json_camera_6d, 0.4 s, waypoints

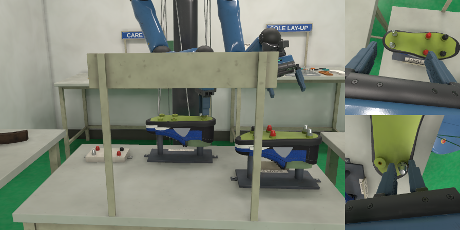R 128 -16 1344, 2 97 26, -26 -24 94, 25. L 394 -85 1142, 15 90 -41, -97 21 11, 94. Base. Camera 1304, -2 -97 -26
{"right": {"position": [0.128, -0.016, 1.344], "rotation": [-0.966, 0.082, -0.244, -0.256, -0.243, 0.936], "gripper": 0.025}, "left": {"position": [0.394, -0.085, 1.142], "rotation": [-0.181, -0.383, -0.906, -0.972, 0.208, 0.107], "gripper": 0.094}, "base": [0.000, 0.000, 0.000]}

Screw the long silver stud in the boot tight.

{"right": {"position": [0.128, -0.015, 1.344], "rotation": [-0.968, 0.080, -0.236, -0.249, -0.244, 0.937], "gripper": 0.009}, "left": {"position": [0.394, -0.085, 1.142], "rotation": [-0.182, -0.383, -0.906, -0.972, 0.209, 0.107], "gripper": 0.094}, "base": [0.000, 0.000, 0.000]}
